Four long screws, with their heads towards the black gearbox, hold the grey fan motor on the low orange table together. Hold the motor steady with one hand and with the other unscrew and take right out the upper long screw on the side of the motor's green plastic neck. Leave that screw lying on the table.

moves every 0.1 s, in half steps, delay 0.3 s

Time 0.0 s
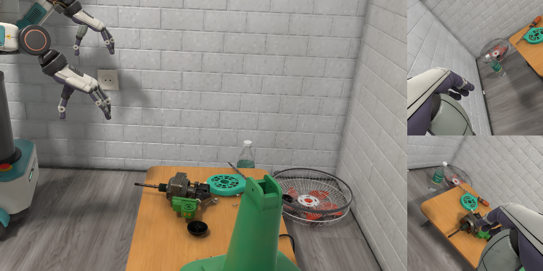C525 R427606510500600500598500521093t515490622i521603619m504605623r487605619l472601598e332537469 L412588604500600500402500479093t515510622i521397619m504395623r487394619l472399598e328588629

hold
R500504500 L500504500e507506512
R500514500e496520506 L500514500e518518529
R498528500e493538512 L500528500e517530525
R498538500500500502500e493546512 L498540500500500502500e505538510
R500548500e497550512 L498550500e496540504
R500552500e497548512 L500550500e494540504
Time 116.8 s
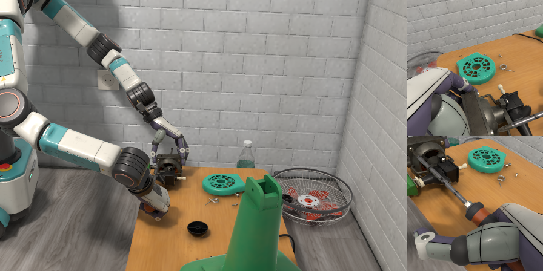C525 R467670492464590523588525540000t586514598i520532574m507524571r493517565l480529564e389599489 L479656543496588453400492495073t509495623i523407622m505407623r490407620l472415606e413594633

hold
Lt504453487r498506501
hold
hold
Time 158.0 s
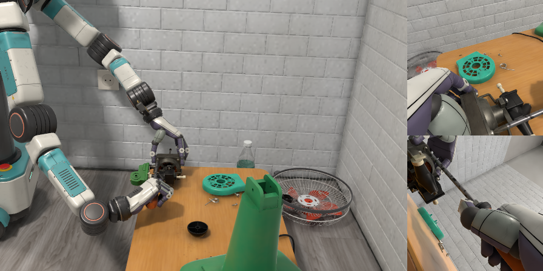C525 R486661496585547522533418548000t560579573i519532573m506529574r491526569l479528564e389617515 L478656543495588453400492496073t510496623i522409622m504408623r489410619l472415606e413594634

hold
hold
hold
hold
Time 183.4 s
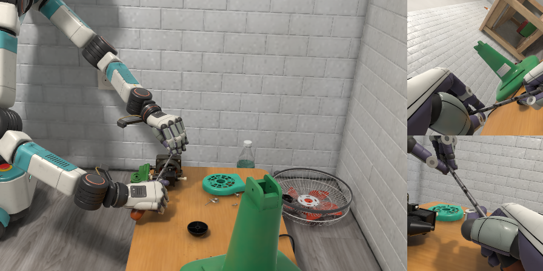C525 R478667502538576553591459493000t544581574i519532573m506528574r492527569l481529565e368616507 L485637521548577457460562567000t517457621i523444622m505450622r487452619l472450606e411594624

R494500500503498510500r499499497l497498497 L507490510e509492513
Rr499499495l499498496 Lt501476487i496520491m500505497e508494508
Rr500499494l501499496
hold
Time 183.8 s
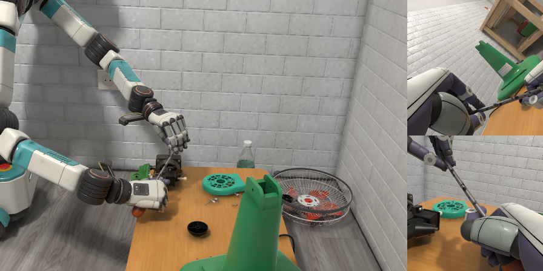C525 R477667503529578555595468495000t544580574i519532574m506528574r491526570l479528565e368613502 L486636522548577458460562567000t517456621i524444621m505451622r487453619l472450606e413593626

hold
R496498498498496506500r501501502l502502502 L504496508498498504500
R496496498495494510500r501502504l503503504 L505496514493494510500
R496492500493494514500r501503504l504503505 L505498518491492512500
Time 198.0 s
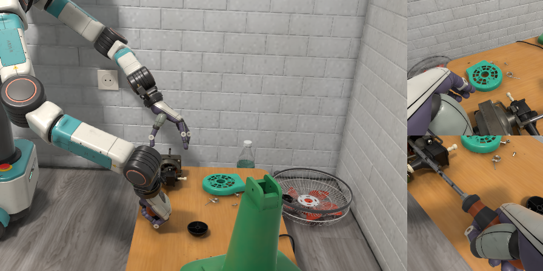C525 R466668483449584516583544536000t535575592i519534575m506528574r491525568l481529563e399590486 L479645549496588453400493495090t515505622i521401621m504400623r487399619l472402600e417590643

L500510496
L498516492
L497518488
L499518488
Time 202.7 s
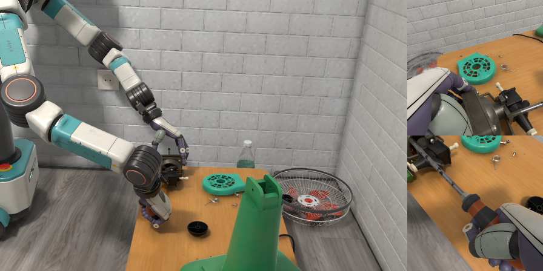C525 R466668483449584516583544536000t539574589i519533575m506528574r492527570l481529565e399590486 L479656543496588453400493496073t516493623i521404621m504406623r487407619l472409604e414593634

Rt492511482i501496493r497497494l501500498
Rt492512480i500498494r497497493l501500499
hold
Rt503507492i499501499r501501501l501501501
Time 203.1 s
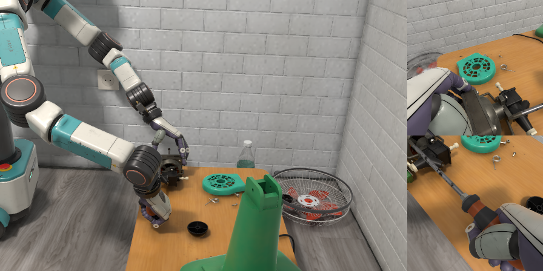C525 R466668483449584516583544536000t535576586i519531575m506528574r491527569l481528564e399590486 L479656543496588453400493496073t516493623i521404621m504406623r487407619l472409604e414593634

Rt502509486
Rt499510483r502501501
Rt495510483i500500497r502501500l502501501
Rt493510484i501499496r502501499
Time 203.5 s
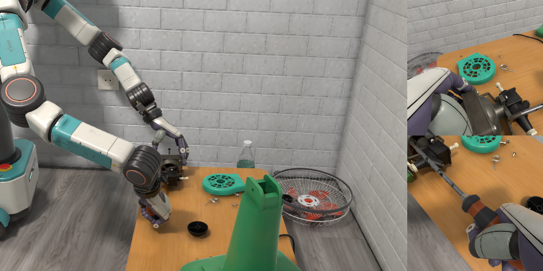C525 R466668483449584516583544536000t538576585i519532575m506528574r491526569l480528564e399590486 L479656543496588453400493495073t516493623i521404621m504406623r487407619l472409604e414593634

Rt492510485i501499495r501500498
Ri501498494r499500497l502500500 Lt498453486i500525502
Rt493510485r498499496l502500499
Rt499507493i499500500r499499499l500500499
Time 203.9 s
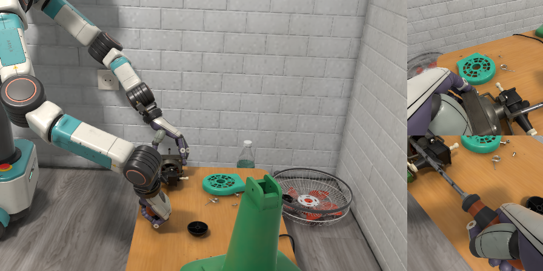C525 R466668483449584516583544536000t536578581i519532574m506528574r493527570l481529565e399590486 L479656543496588453400493495073t516493623i521404621m504406623r487407619l472409604e414593634

Rt504504498r499499499
Rt502505495
R504500502500498492500t498506491i500499498r499500498
R508502502501498484500t494507488i500499496r499500497
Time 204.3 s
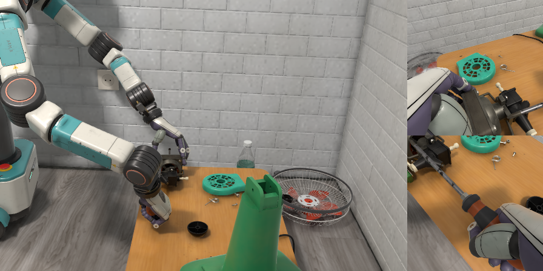C525 R466668483449584516583544536000t537578583i519532575m506528574r492526569l481528564e399590486 L479656543496588453400493495073t516493623i521404621m504406623r487407619l472409604e414593634

R514504503503496478500t494507488i501498495r500501497l502500500
R518504505504494470500
R520504507502494466500
R522502507502492464500t502504500i500500499r501500500l501500500
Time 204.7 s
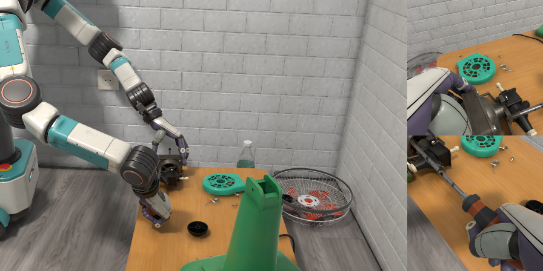C525 R467669483455588515585537537000t536577581i519532575m506528574r491526568l480528564e397591485 L479656543496588452400493495073t516493623i521404621m504406623r487407619l472409604e414593634

R524500509504492464500t500505498i499500498
R524500509502494464500t497506495
R517498511502496470500t494508489i499500496r499500498 Lt498453486m501517499r501508501
R509498511501498478500t493509486i500500495l501501499
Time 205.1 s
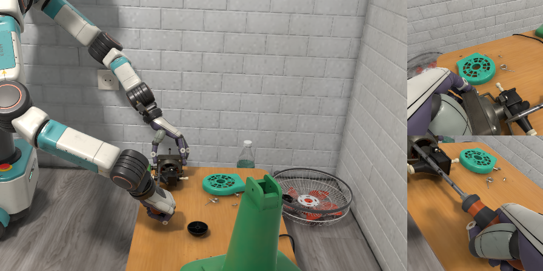C525 R473670485478596515589513543000t537577583i519532575m506528574r492526569l481528564e391594485 L479656543496588452400493496073t516493623i521404621m504406623r487407619l472409604e414593634

R505498510503500484500t493509484i500500494r498500497
R504498508503500490500
R500500504500500494500t504503499i500499500r501500500l501500500
Rt502505496
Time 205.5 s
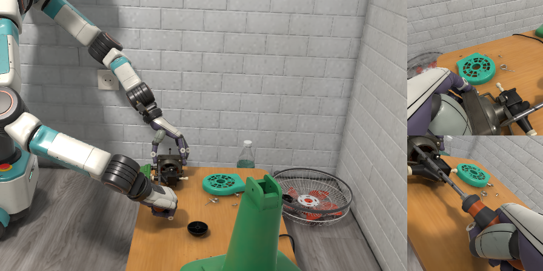C525 R477670487498599516589494545000t535577583i519532574m506528574r491526569l481528564e385598487 L479656543496588452400493495073t515493623i522404621m505406623r488407620l472409604e414593634

R500498500t500506492i500499499r502500500
Rt495508487i501499497r501500499
Rt493508486i501499495r500500497
R502500502502500498500t493508486i501499494l501500499
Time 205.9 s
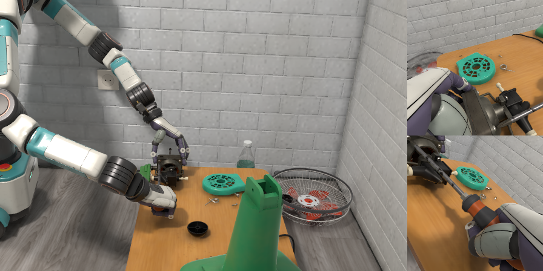C525 R477670488502599516589491545000t538577584i519532575m506528574r492526569l481528564e383599488 L479656543496588452400493495073t515493623i522404621m505406623r488406620l472409604e414593634

R502500504502500494500
R502498504
R500498504500500498500t504504501i499500499r499500500l501500500 Lm501517499r499507501
Rt502505499
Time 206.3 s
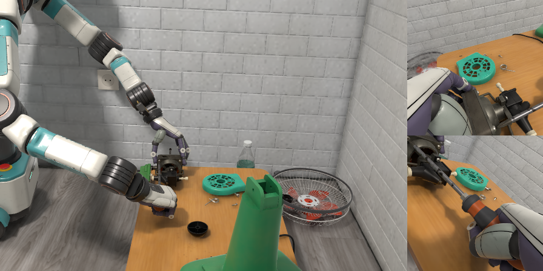C525 R478670488503598517589489545000t535578581i520531574m506528574r492526569l481528564e383599488 L479656543496588453400493495073t515493623i522404621m505406623r488406620l472409604e414593634

R500500502t499506497i498500498r498500499l501501501
R500500502t494507490i499500496r498500498
Rt493508486i500499495r499500498l501501500
Ri501499494r500500499l501500500
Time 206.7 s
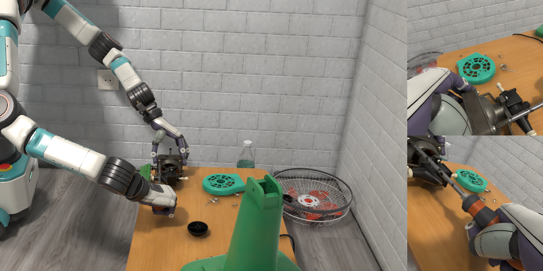C525 R478670489505598517588488545000t538577585i519532575m506528574r492526569l481528564e382600488 L479656543496588453400493495073t515493623i522404621m505406623r488406620l472409604e414592634

hold
Lt500454486i499525502
Rt502504497i500500499r501500499
Rt499506493r502500498
R500498502t496507489r502500497
R502498504t494508487i501499497
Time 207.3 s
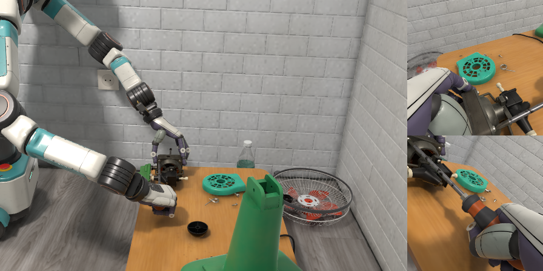C525 R478670489505598517589488545000t535577583i519532574m506528573r491526569l480528565e382600488 L479656543496588453400493495073t515493623i522403621m505405623r488406620l472409604e414592634

R502498506t494508487i501499496r500500496l502500499 L494510500
R500498508t494508486i501499495r499500496
hold
R499500510500500496500t503504499i499500499r499500500l501500500e494498498 Lt502454486
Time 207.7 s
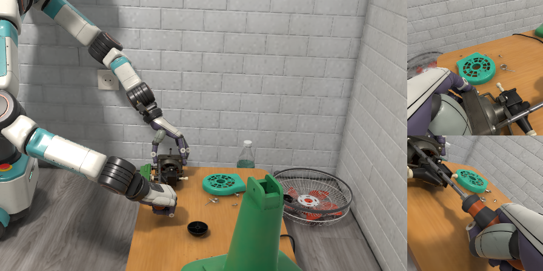C525 R478670489505598517589488545000t536577583i519532575m506528574r493526569l481529565e382600488 L479656543496588453400493495073t515493623i522403621m505405623r488406620l472409604e414592634

R503500510501500490500t501505496r499500501e488504503
R508498508501500484500t499507492i499500497
R510498509501500476500t494508487r499500500
R510496507499500472500t493508486i500500495
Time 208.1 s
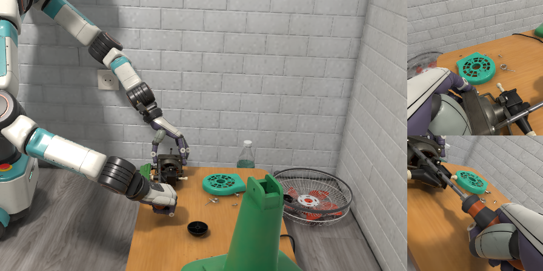C525 R478670490506598518588486545000t536577583i519532574m506528574r492526568l481528564e382600488 L479656543495588453400493496073t513493623i522403621m505405623r488405620l472409604e414592634

R510496507499502472500t493509485i501499494r500500499
R512496507501502472500 Lt505454486m500518499
R512494505502500468500t504503499i500500499
R512492505500500466500t502504497
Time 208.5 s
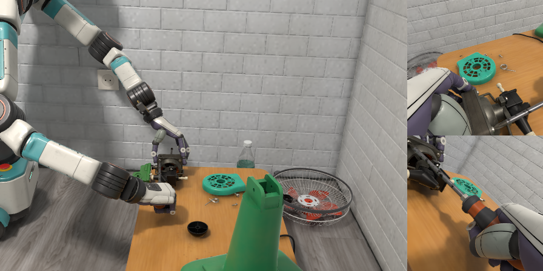C525 R480669491521596520585472545000t536577582i518532574m506528573r491526569l481528564e379604492 L479656544496588453400493496073t513493622i522403621m505405623r488405620l472409604e414592634

R512492507500502466500t500506494
R510492507502502470500t494507488i500500497r500500498
Rt493508486i501499496r500500497
Ri501499495 Lt506454486i498525502r499509501
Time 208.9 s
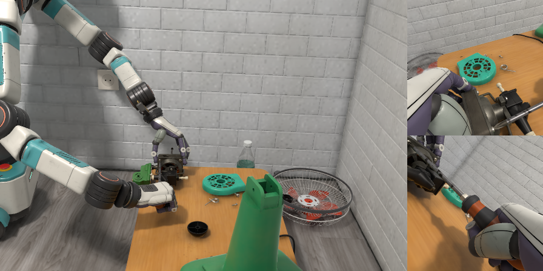C525 R484667491544587521576451544000t538577584i519532575m506528574r492526569l481528564e378611501 L479656544496588453400493496073t513492623i522403621m505405623r488405620l472409604e414592634

R502498506498500496500
L492512496
hold
hold
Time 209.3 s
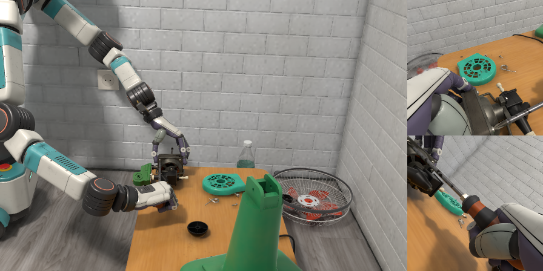C525 R485667491552583522571444543000t535577581i519531574m506528573r492526569l481528564e379612503 L479656544496588453400494496073t513492623i522403621m505405623r488405620l472409604e414592634

Lt507454486
hold
hold
hold
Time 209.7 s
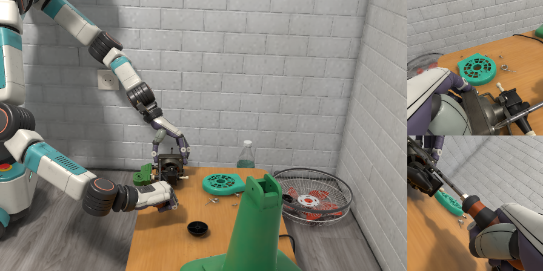C525 R485666491552582522571444543000t535578581i519531574m506528573r492526569l481528564e379612503 L479656544496588453400494496073t514492623i521403621m505405623r487405620l472409604e414592634

hold
hold
hold
hold
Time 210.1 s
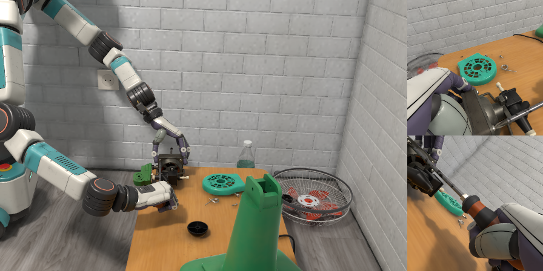C525 R485666491552582522571444543000t535578581i519531574m506528573r492526569l481528564e379612503 L479656544496588453400494496073t515492623i521403621m505405623r487405620l472409604e414592634

hold
hold
hold
hold
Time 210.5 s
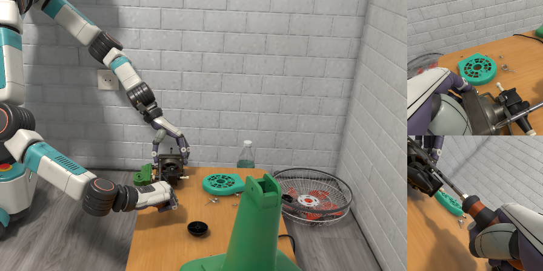C525 R485666491552582522571444543000t535578581i519531574m506528573r492526569l481528564e379612503 L479656544496588453400494496073t515492623i521403621m505405623r487405620l472409604e414592634

hold
hold
hold
hold
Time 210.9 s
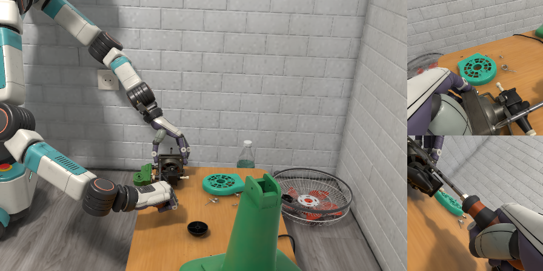C525 R485666491552582522571444543000t535578581i519531574m506528573r492526569l481528564e379612503 L479656544496588453400494496073t515492623i521403621m505405623r487405620l472409604e414592634

hold
hold
hold
R506498506501500486500
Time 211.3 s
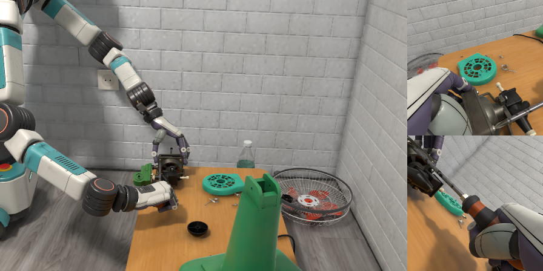C525 R485666491552582522571444543000t535578581i519531574m506528573r492526569l481528564e379612503 L479656544496588453400494496073t515492623i521403621m505405623r487405620l472409604e414592634

R510494507501500474500
R510492507502502468500
R510488507502502466500
R508488506502500464500
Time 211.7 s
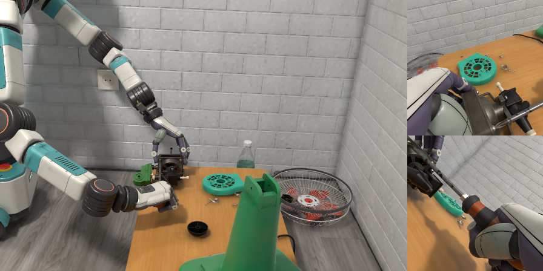C525 R486666491557579523567439543000t535578581i519531574m506528573r492526569l481528564e381613505 L479656544496588453400494496073t515492623i521403621m505405623r487405620l472409604e414592634

R508488506500500462500t503504501i499500499r500500499l501501500
R508490506502502464500t501505498i499500498
R508490506502502468500t498506494
R506494506501502480500t494508488i500500496r500500499
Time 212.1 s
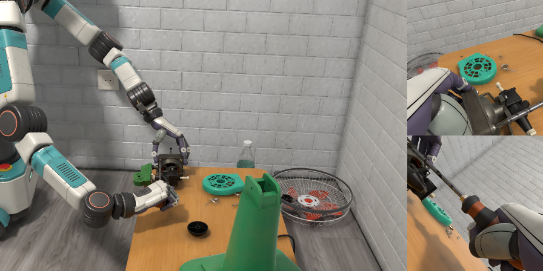C525 R488663491572565524552426542000t535578581i519531574m506528573r492526568l481528564e386614509 L479656544496588453400493496073t516492623i521403621m504405623r487406620l472409604e414592634

Rt493508487i501500495
Rt494508486i501499494
Lt503455486m500519499
Rt504503498i500500499
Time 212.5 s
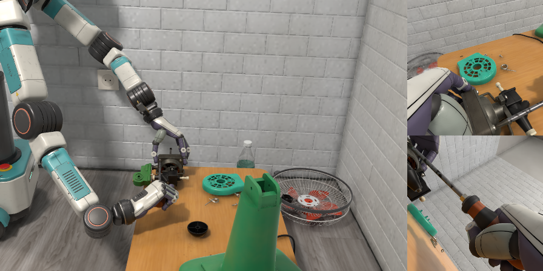C525 R490660491585546525535415540000t536577584i519532574m506528573r492526569l481529564e396611509 L479656544496588453400493496073t516492623i521403621m504405623r487406620l472409604e414592634

Rt501505496
Rt498506492i500499498
Rt494507488i500499497r500499498
Rt494508487i500499496
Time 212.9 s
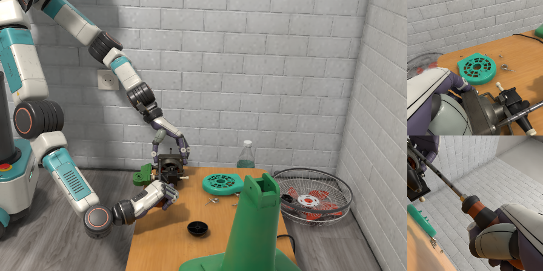C525 R490660491585546525534415540000t536577583i519532574m506528574r492526569l481529564e396611509 L479656544496588453400493496073t516492623i521403621m504405623r487406620l472409604e414592634

Rt494508486i501499494r500499497
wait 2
Rt504503500i500500499r500501500
Rt502504499
Rt499505496i499500497
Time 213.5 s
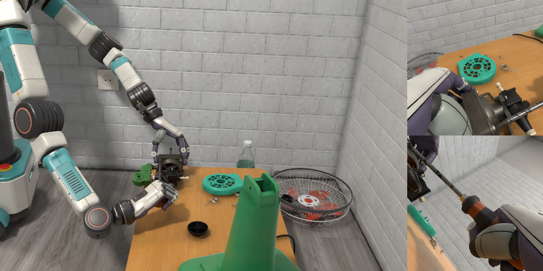C525 R490660491585546525534415540000t535578581i519531574m506528573r492526568l481529564e396611509 L479656544496588453400493496073t515492623i521403621m504405623r487406620l472409604e414592634

Rt495507491r500501499l501500500
Rt493508487i499499495r499500498
Rt494508486i500499494r499500497
hold
hold
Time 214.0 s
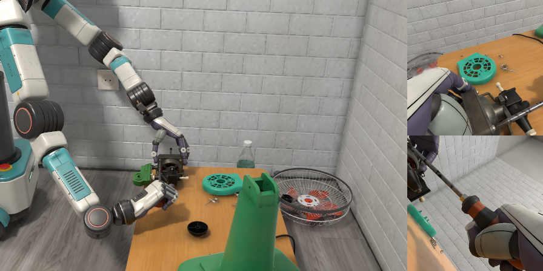C525 R490660491585546525534415540000t537577584i518532575m506528574r492527569l481529564e396611509 L479656544496588453400493496073t515492623i521403621m504405623r487406620l472409604e414592634

hold
hold
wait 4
Lt502455486i500525502
hold
